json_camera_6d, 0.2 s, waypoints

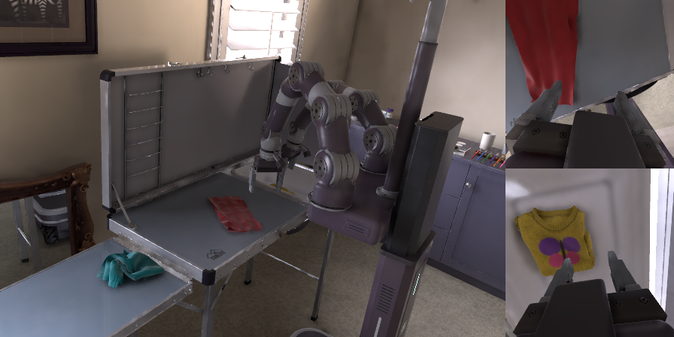R 158 3 2081, -19 83 53, 59 -33 73, 62. L 46 73 1654, -10 92 37, 96 -1 28, 94. Base. Camera 1580, 11 -92 -37
{"right": {"position": [0.158, 0.003, 2.081], "rotation": [-0.783, -0.450, 0.431, 0.594, -0.331, 0.733], "gripper": 0.062}, "left": {"position": [0.046, 0.073, 1.654], "rotation": [-0.266, -0.388, 0.883, 0.959, -0.008, 0.285], "gripper": 0.094}, "base": [0.000, 0.000, 0.000]}

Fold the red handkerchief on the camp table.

{"right": {"position": [0.171, -0.005, 2.041], "rotation": [-0.795, -0.388, 0.467, 0.587, -0.294, 0.755], "gripper": 0.071}, "left": {"position": [0.046, 0.072, 1.654], "rotation": [-0.277, -0.385, 0.880, 0.956, -0.015, 0.294], "gripper": 0.094}, "base": [0.000, 0.000, 0.000]}
